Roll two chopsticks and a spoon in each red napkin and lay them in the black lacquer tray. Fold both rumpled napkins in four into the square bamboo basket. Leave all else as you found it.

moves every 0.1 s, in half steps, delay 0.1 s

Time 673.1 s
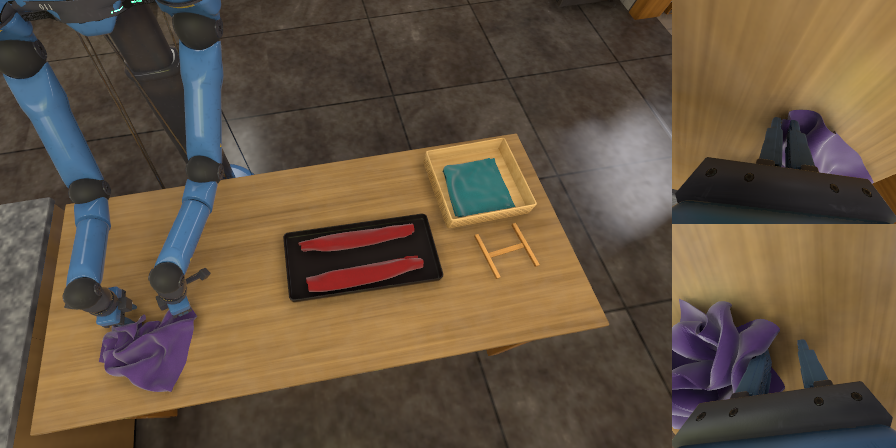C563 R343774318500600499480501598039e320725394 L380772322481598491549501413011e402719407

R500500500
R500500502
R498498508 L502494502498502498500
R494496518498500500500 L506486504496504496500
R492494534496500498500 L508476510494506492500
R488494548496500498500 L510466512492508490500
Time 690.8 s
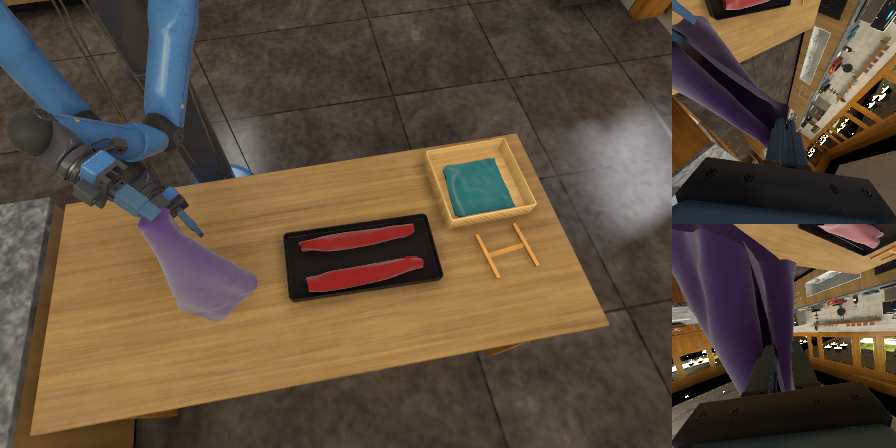C563 R412701346572524434568500574024e313705438 L414648334575548455556418506002e388680410

hold
hold
hold
hold
hold
hold
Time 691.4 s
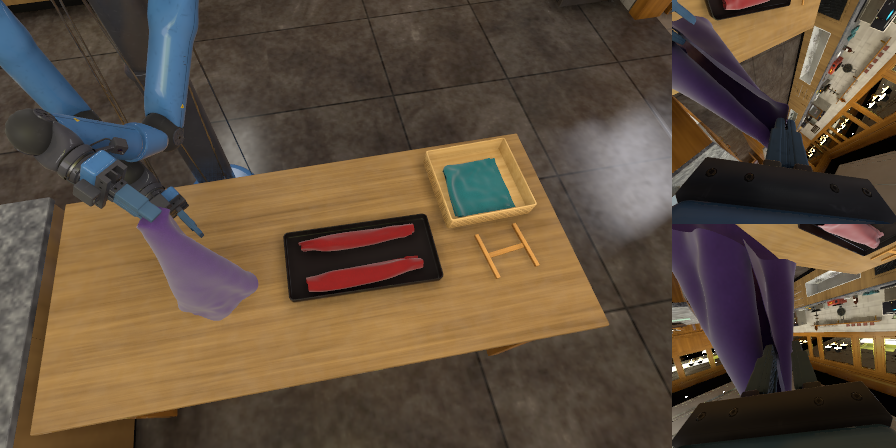C563 R412701346572524434568500574024e313705438 L414648334575548455556418506002e388680410

hold
hold
hold
hold
R502506498
R504510494
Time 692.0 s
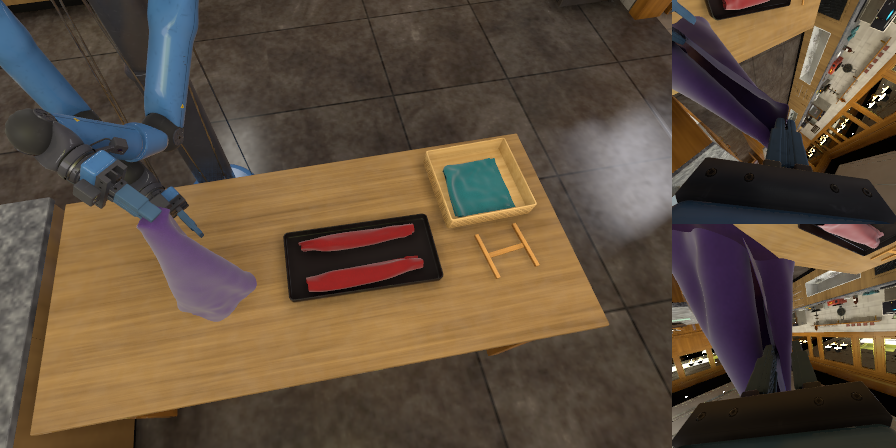C563 R412701346572524434568500574024e314705438 L414648334575548455556418506002e388680410

R506514492
R506518490
R504522494
R500522498
R498524502
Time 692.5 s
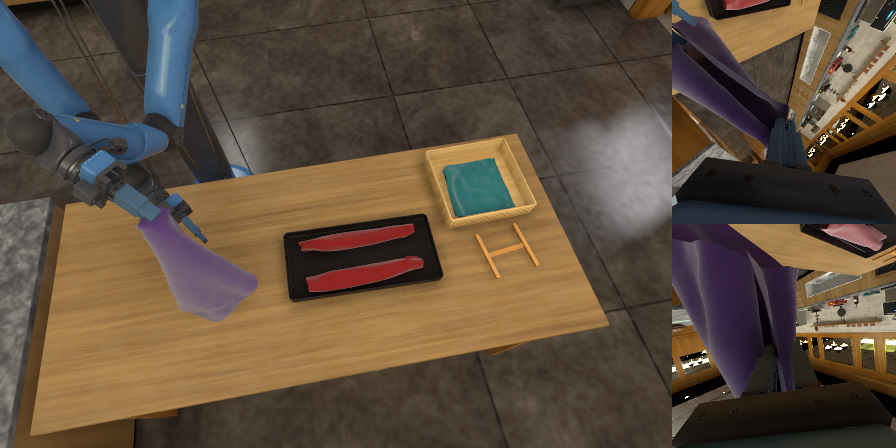C563 R413706344572524434568500574024e314705437 L414649334575548455556418506002e388680410

R498524502
R498524502
R498524502
R496524500
R496522500
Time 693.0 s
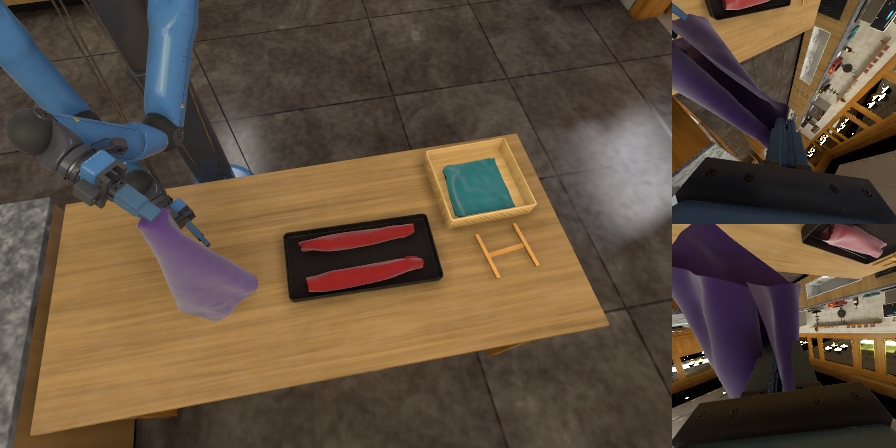C563 R412713344572524434568500574024e313705438 L414648334575548455556418506002e388680410

R498524502
R498524502
R498520502
R498516500
R498508500
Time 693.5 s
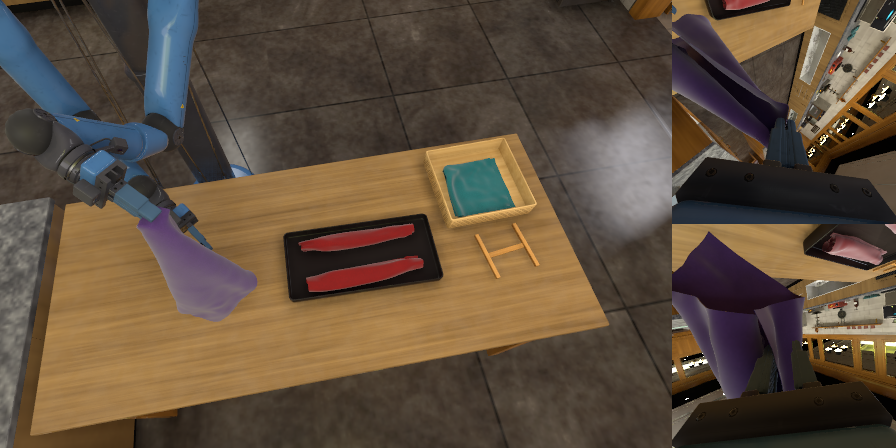C563 R412719344572524434568500574024e313706439 L414648334575548455556418506002e388680410

hold
hold
hold
R500506502
R498512502
R498518502
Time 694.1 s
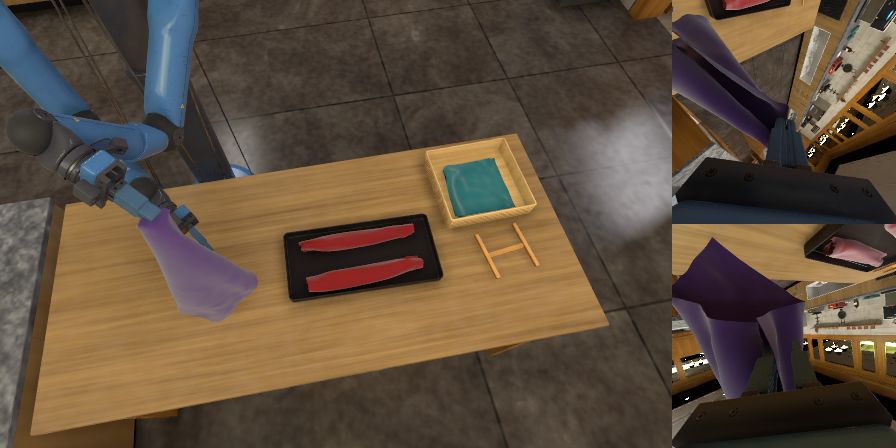C563 R411721344572524434568500574024e313706439 L414648334575548455556418506002e388680410

R498520500
R498522502
R496522502
R496522502
R496520500
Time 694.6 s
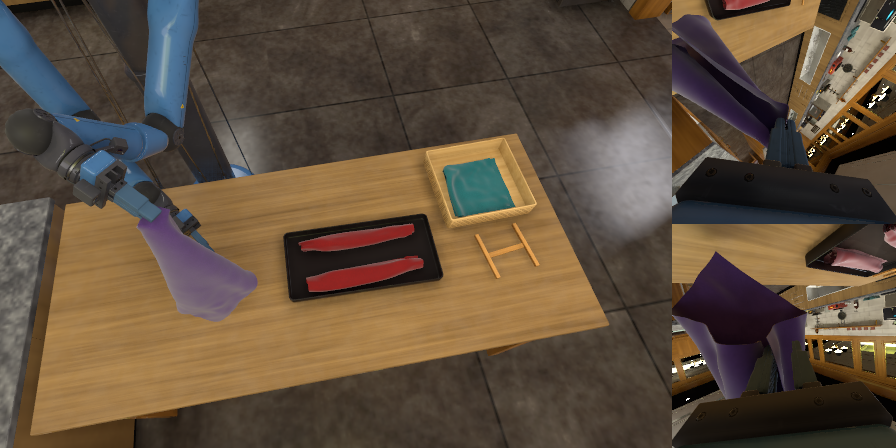C563 R411727344572524434568500574024e312706439 L414648334575548455556418506002e388680410

R498518500
R498514502
R500506502
R500502500
R500500500
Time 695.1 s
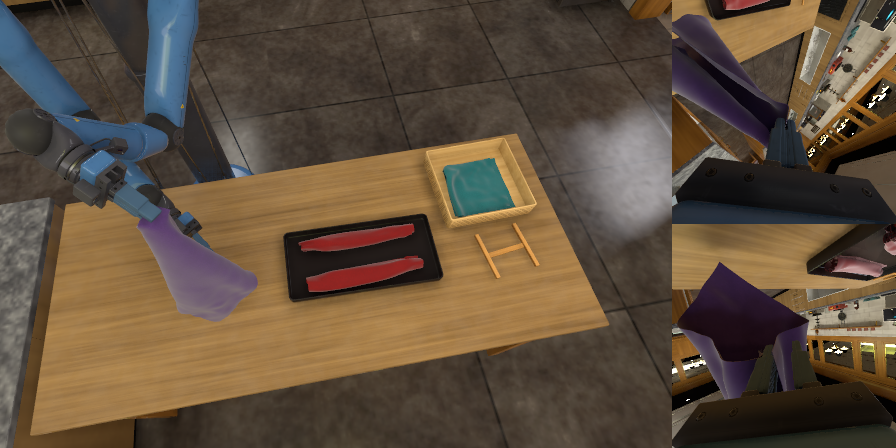C563 R410730344572524434568500574024e312706439 L414648334575548455556418506002e388680410

hold
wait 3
R500500500500502500493
hold
R500498500500500500493
R500498500500500500493
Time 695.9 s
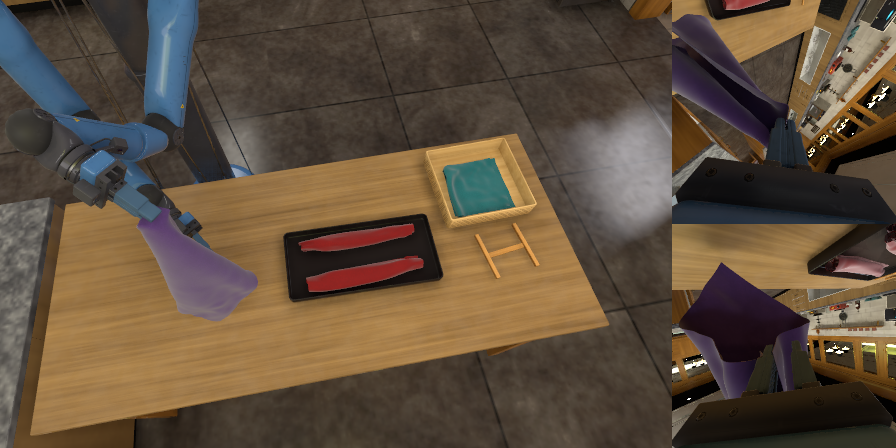C563 R410730344571524434568500573017e312706439 L414648334575548455556418506002e388680410

hold
R500500502500500500493
hold
hold
R500498500500500500497
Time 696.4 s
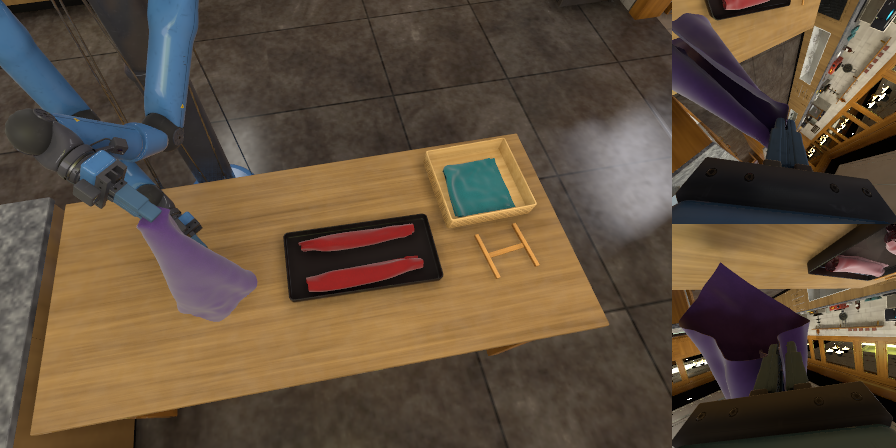C563 R410730344571524434568500573009e312706439 L414648334575548455556418506002e388680410

hold
R500500500500500500497
hold
hold
hold
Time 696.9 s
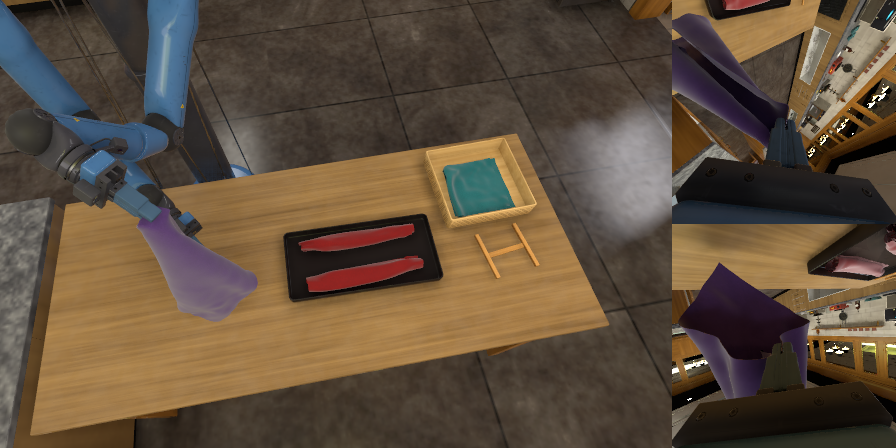C563 R410730344571524434568500573002e312706439 L414648334575548455556418506002e388680410

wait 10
R496498502500498502500 L500500500496498504500
R492494504502498504500 L502500502492498508500
R486492506504498504500 L504498502486498512500
R480488506504496506500 L504498502478498518500
R478488510504494508500 L504498502476498520500
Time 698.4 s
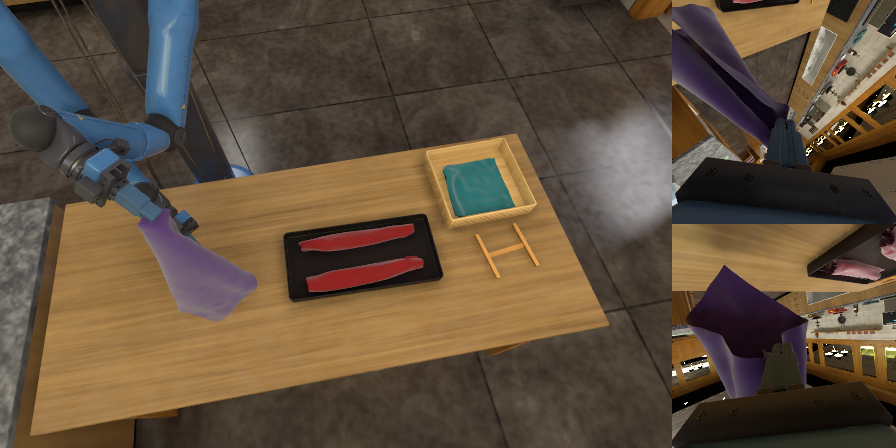C563 R408729345571527436567500574002e311706440 L414648334572550452562423514002e388681410

R478488512504494508500 L504500504476496520500
R476488510504494508500 L504500502474496522500
R476486508504494508500 L504498502474496522500
R476488508506494508500 L506498502474496522500
R476488510506494508500 L506498502474498522500
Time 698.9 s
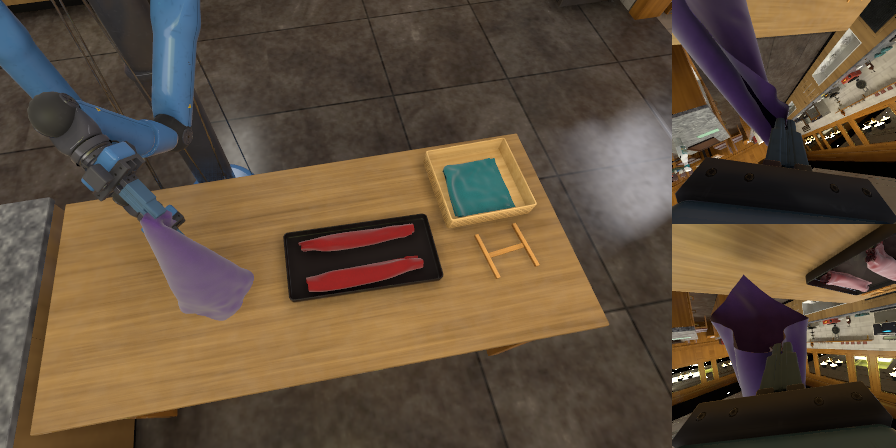C563 R401726348573535441563502578002e307706443 L415648335564550442575442532002e391684412

R476486510504494508500 L504498502474498522500
R476488510506494508500 L504498502474496522500
R476488510506494508500 L504496502474496522500
R474488508504494508500 L506496502474498522500
R476488508504494508500 L506496502474498522500
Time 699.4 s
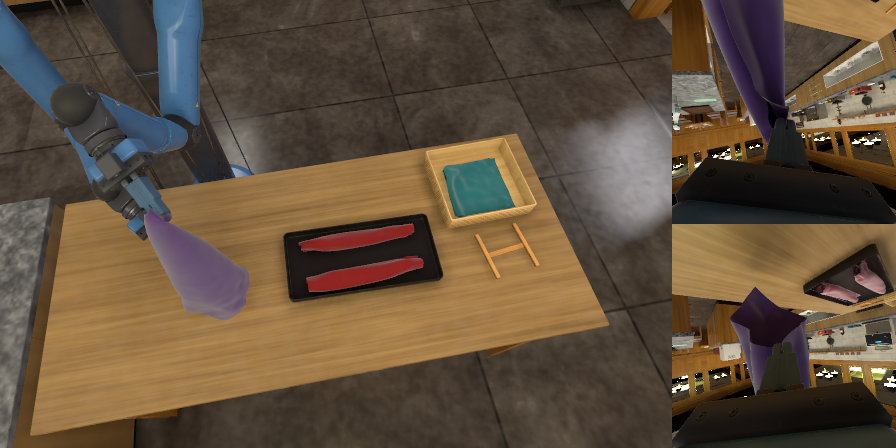C563 R394722351573544448557503582002e305706446 L417648335555546430584472547002e396688417

R476486508506496508500 L506498502474496522500
R478486508504496508500 L504498502478496522500
R478488504502494508500 L506500502480498524500
R478488500502494510500 L506502504482498528500
R478486496500496510500 L506502504484498530500
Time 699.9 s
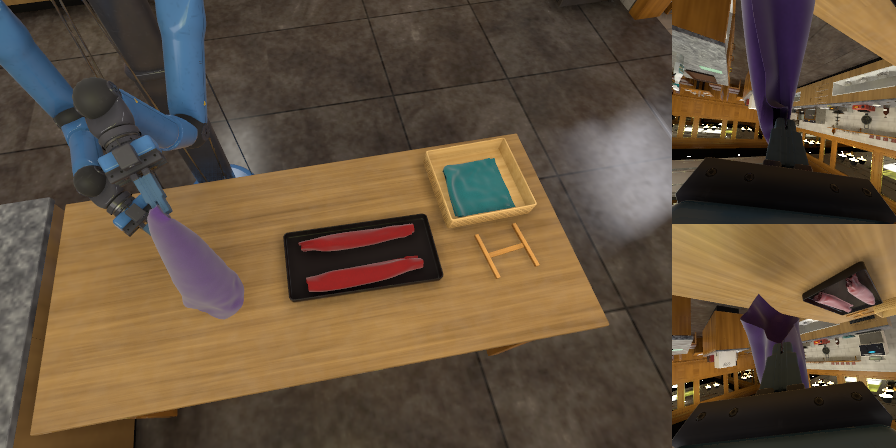C563 R388719352571551452554504584002e305706446 L418648336548542423585499552002e398691420

R478486494498496510500 L506502502486498532500
R480486494498496512500 L506504502488498532500
R480486494498496512500 L506502504488498530500
R480486496500496510500 L506502502486498530500
R478486496500496510500 L506502502486498532500
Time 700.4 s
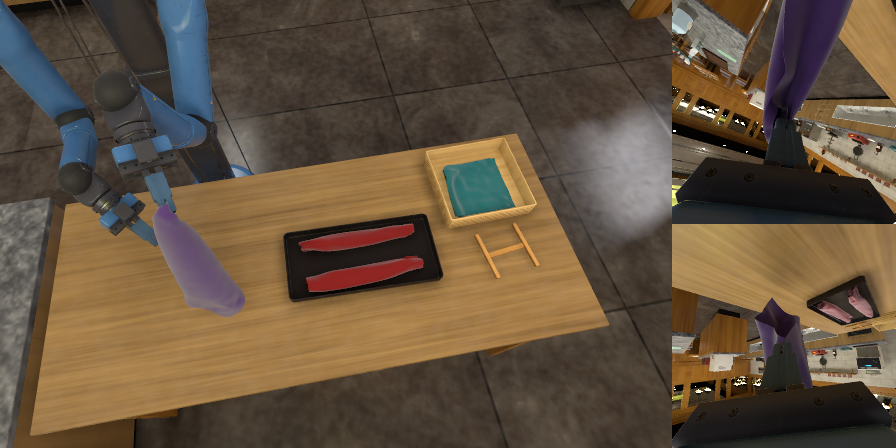C563 R381715350567558454549511586002e306706444 L420648336536544418579533552002e404693422

R478486494498496512500 L506502504486498532500
R480486494498494512500 L506502504486498530500
R480486496498494510500 L506502502488498530500
R478486496500496510500 L506502502488498532500
R478486494500496510500 L508502504486498532500
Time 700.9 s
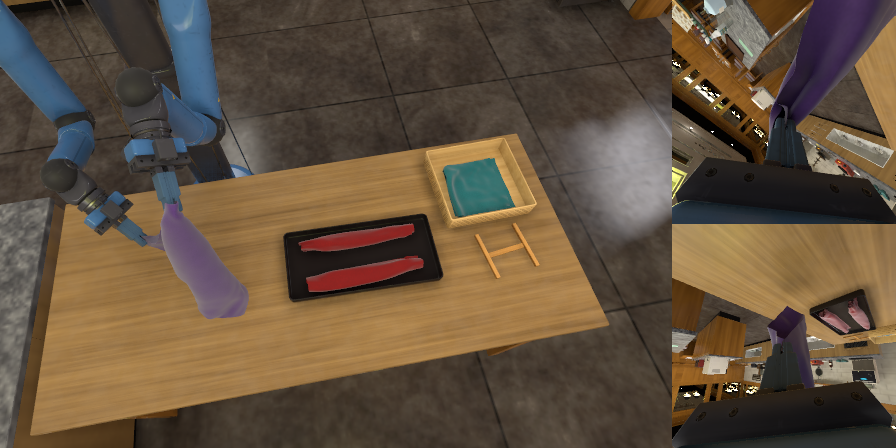C563 R375711349563564456544517588002e307706440 L422649337525542413564561547002e408695426

R480486494498496512500 L506502504486498530500
R480486494498496512500 L506500502486498530500
R480486496498496510500 L506500502486498530500
R482486496498496508500 L506500504488498528500
R486490496500498508500 L504500504492500520500
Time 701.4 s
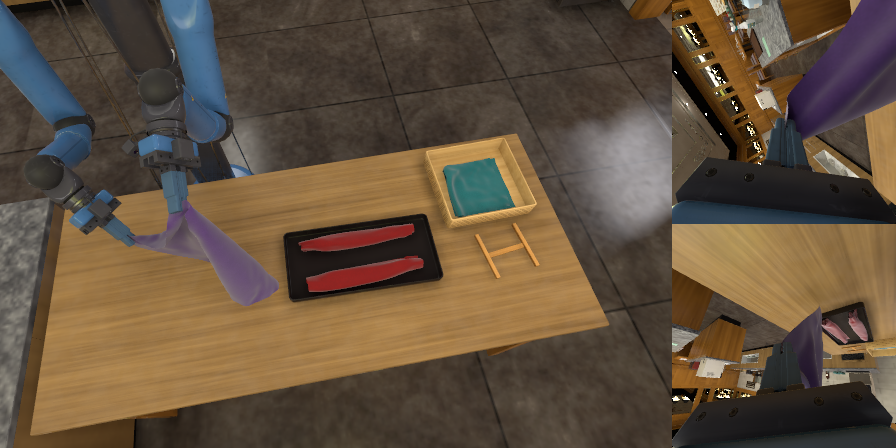C563 R370707347558569458539522589002e309706436 L423650338515536408542582539002e412698431

R490494496500498506500 L502498502494500512500
L502500500496498506500
hold
hold
hold
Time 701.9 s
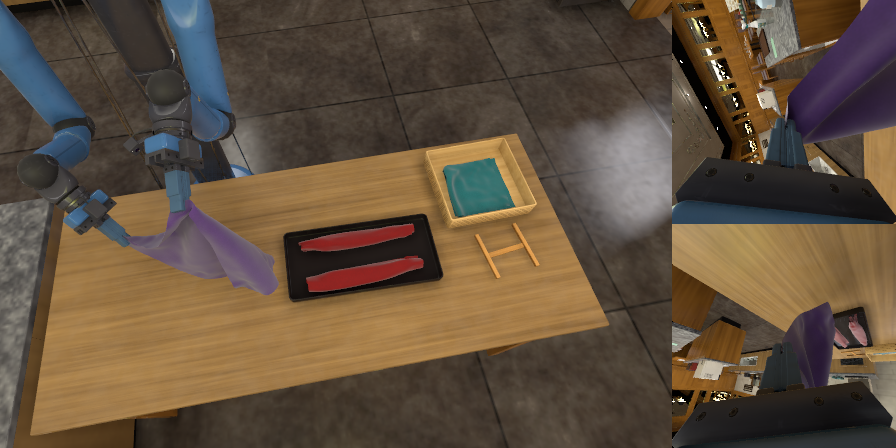C563 R369707347557571458538523590002e309705435 L424650338514534407537585537002e412699433

hold
hold
hold
hold
hold
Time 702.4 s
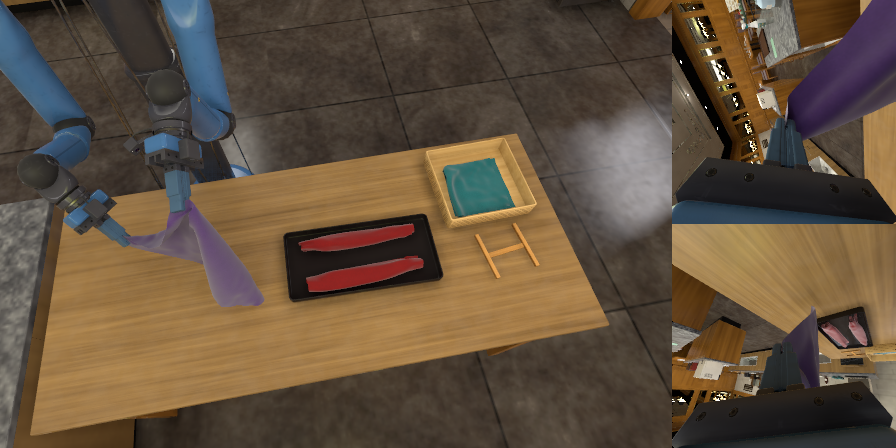C563 R369707347557571458538523590002e309705435 L424650338514534407537585537002e412699433

hold
hold
hold
hold
hold
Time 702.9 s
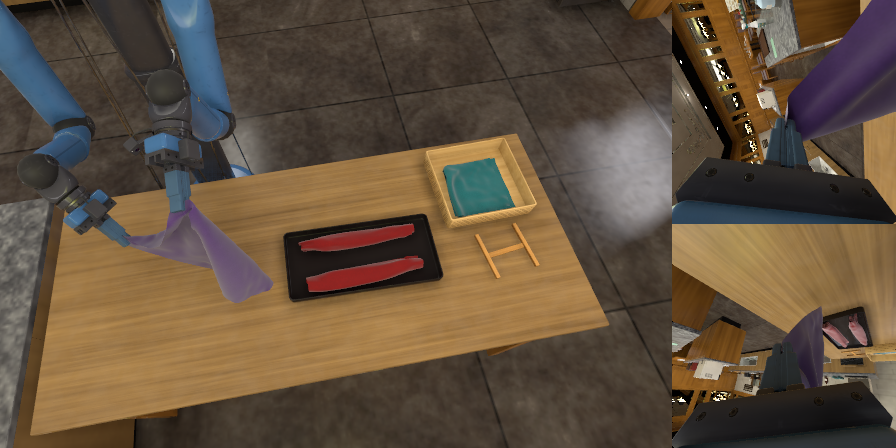C563 R369707347557571458538523590002e309705435 L424650338514534407537585537002e412699433

hold
hold
hold
hold
hold
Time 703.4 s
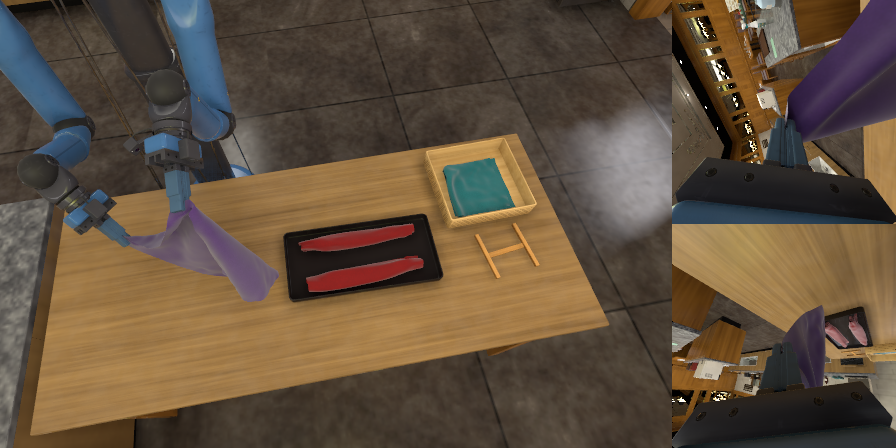C563 R369707347557571458538523590002e309705435 L424650338514534407537585537002e412699433

hold
hold
hold
hold
hold
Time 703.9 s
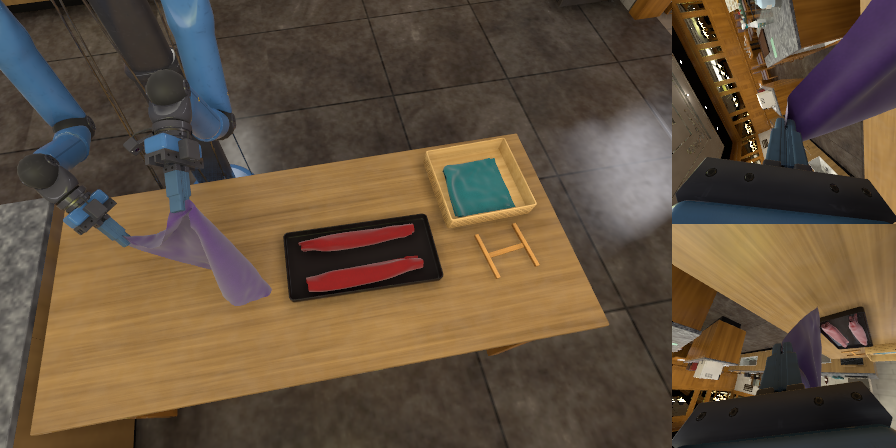C563 R369707347557571458538523590002e309705435 L424650338514534407537585537002e412699433

hold
hold
hold
hold
hold
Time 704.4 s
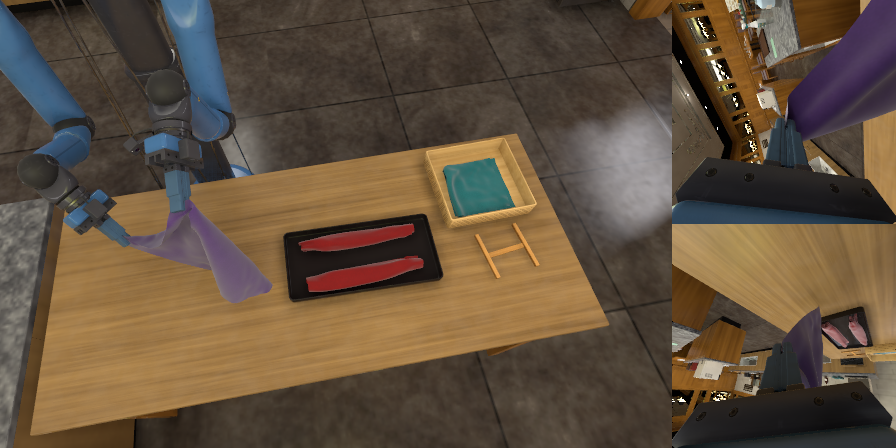C563 R369707347557571458538523590002e309705435 L424650338514534407537585537002e412699433

hold
hold
hold
hold
hold
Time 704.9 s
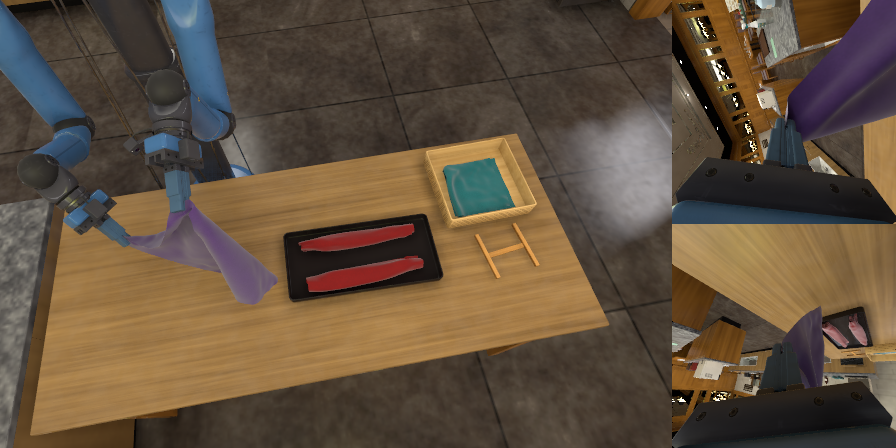C563 R369707347557571458538523590002e309705435 L424650338514534407537585537002e412699433

hold
hold
hold
hold
hold
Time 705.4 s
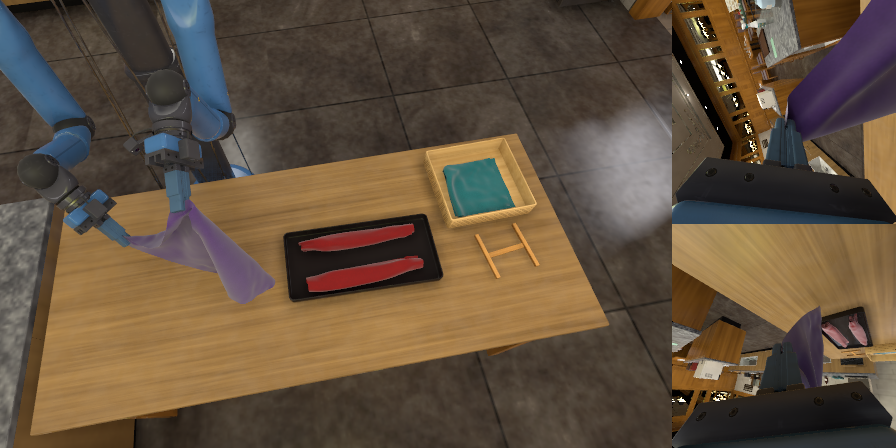C563 R369707347557571458538523590002e309705435 L424650338514534407537585537002e412699433

hold
hold
hold
hold
R498496498498498502500 L502500500500500506500
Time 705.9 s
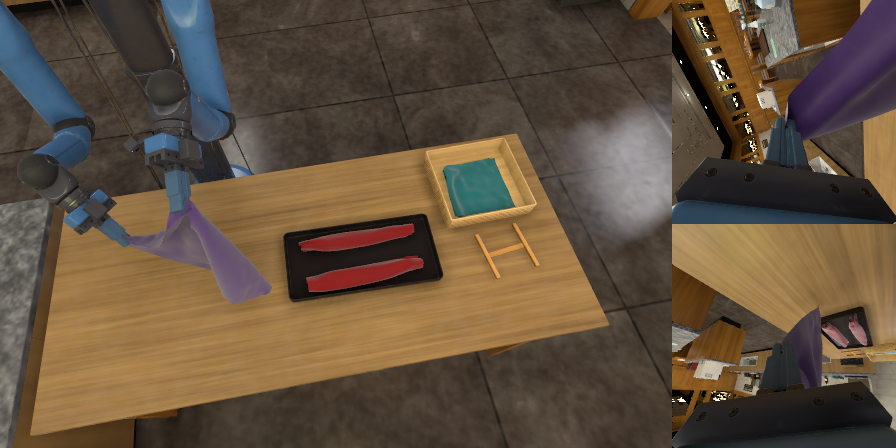C563 R369707347557571458538523590002e309705435 L424650338514534407537585537002e412699433

R496494496496498504500 L502502502500500512500
R492490492496498508500 L504504502500500520500
R490486488494498510500 L504508504500500526500
R488482486492498512500 L506508504500500530500
R488482486492498512500 L506508504500500532500
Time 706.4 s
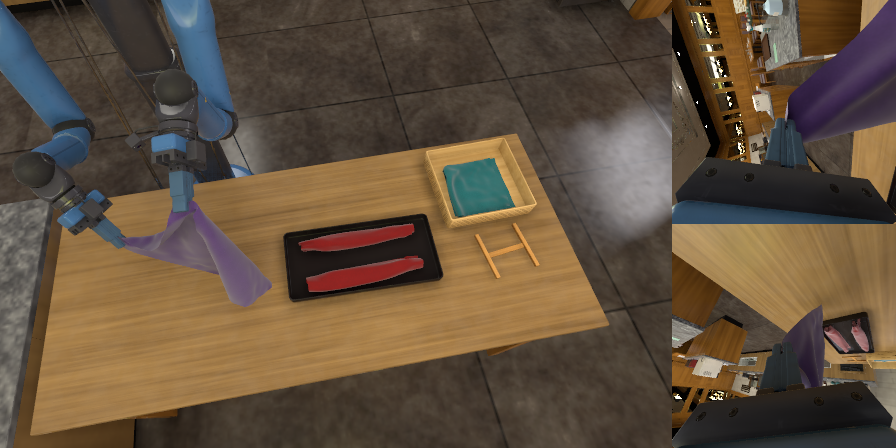C563 R367704344553572455534530589002e310705432 L425651338507536407520591536002e415699434

R488482484490498512500 L506508504500500534500
R488484484490496512500 L506508506500500534500
R488484486492496514500 L506508506500498534500
R488482486492498514500 L506506504500498532500
R488482486492498512500 L506506504500500532500
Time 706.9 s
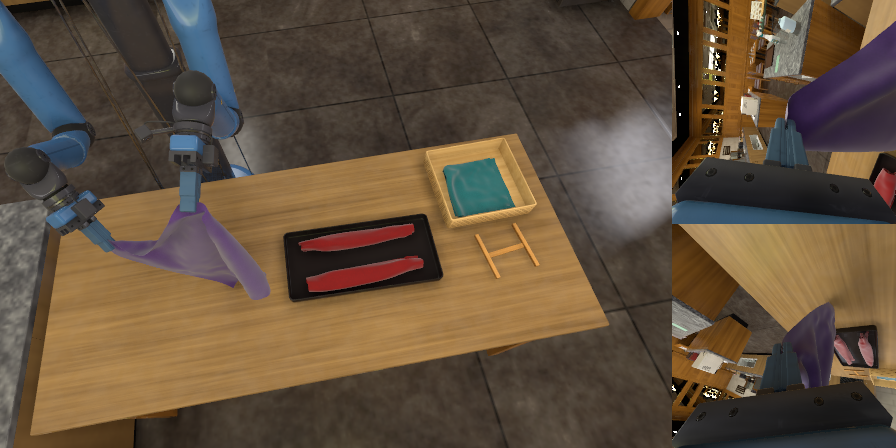C563 R363699340545575451527541587002e312704427 L426654340496536407490593536002e418700436

R488482484490498512500 L506508504500500532500
R488482484490498512500 L506508504498498534500
R488482486492496512500 L506506504498498534500
R486482484492496512500 L506506506500500532500
R488482484490498512500 L508506506500500532500
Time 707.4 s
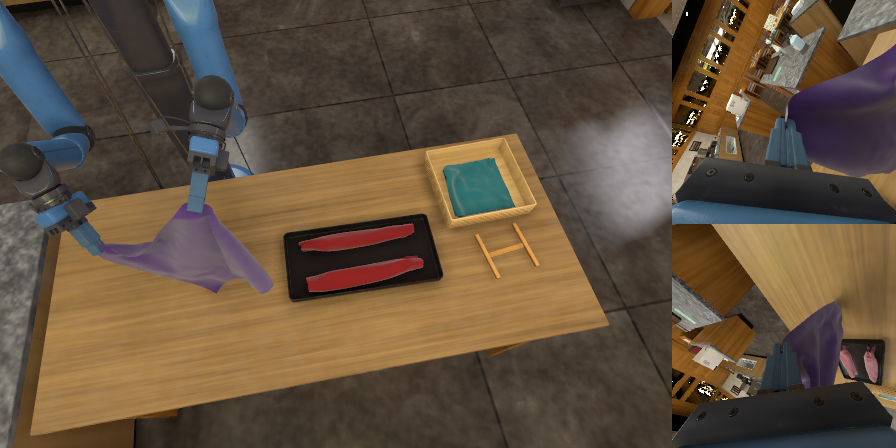C563 R360694335538575446520551584002e314702423 L428656341486532406461585535002e420701440

R488482484490498514500 L506508504500500532500
R488480486490498514500 L506508504500500532500
R490476486490498512500 L506510504504498532500
R492474488488496512500 L506514504506498532500
R492472488488496514500 L506516506508498532500
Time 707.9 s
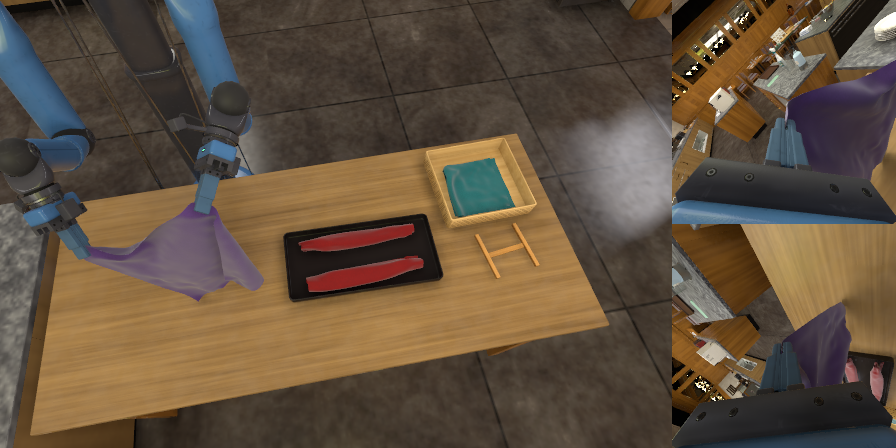C563 R357688331531573439511561579002e316701420 L430659342477528407437569536002e421702444

R492470490486498514500 L504518506508498532500
R494468490486498514500 L504518506510498532500
R494466490486498514500 L506518506510500532500
R494466490486498512500 L506518506510500532500
R494468490486498512500 L506520504510498530500
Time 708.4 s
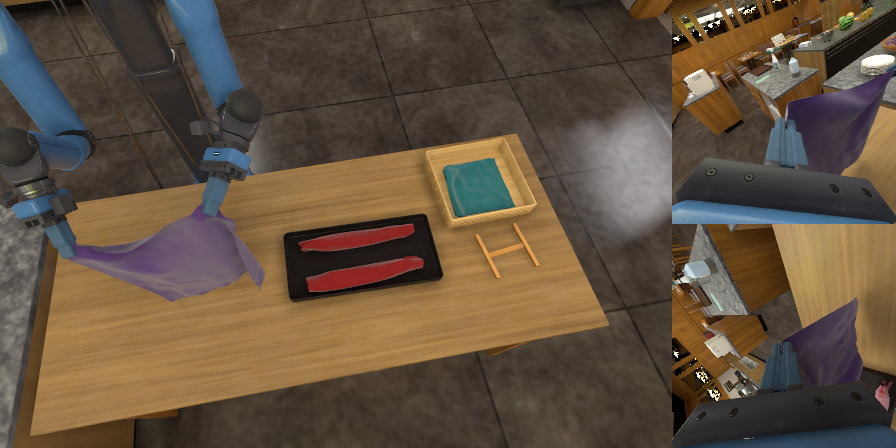C563 R355680328523568431501571570002e319700417 L431664343469528409419543540002e422703447

R494470490484498514500 L504518504510498530500
R494468490484498514500 L504516506510500532500
R494468492486498512500 L504516506510500530500
R494470492488498512500 L504516504510498528500
R496478494490498510500 L504512504506498520500
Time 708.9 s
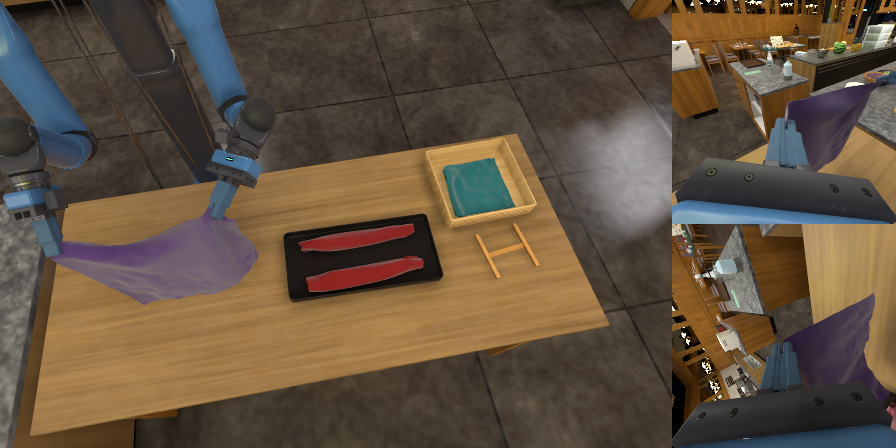C563 R354671326517561422491579560002e321699415 L432669344463526411410514542002e422703450

R496486496494498506500 L502508502504500512500
R498494498 L500504502502500508500
hold
hold
L500498500
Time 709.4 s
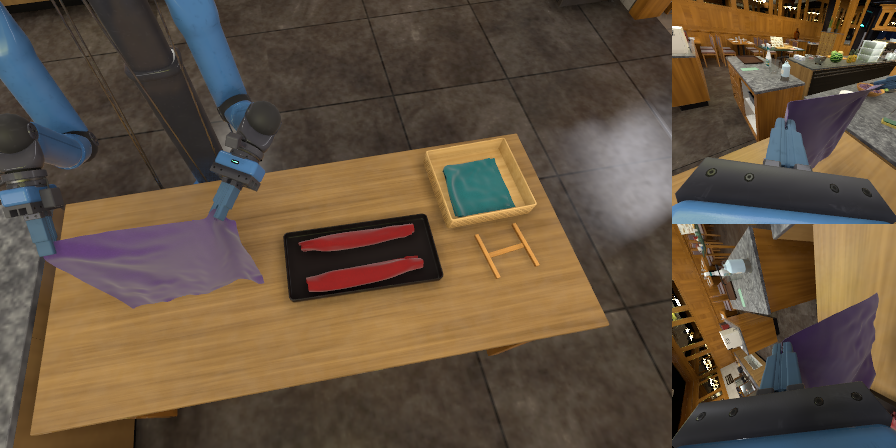C563 R353670325516559421488581558002e321698414 L433670345461525411410508542002e422704450

hold
hold
hold
R500498500
hold
